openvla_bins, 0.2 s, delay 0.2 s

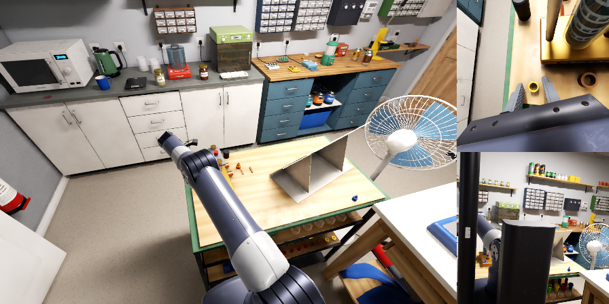R -171 60 994, 39 48 79, 55 57 -62, 39. Base. Camera 759, 0 -73 -68

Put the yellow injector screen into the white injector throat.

128 128 128 128 128 128 90 128 128 128
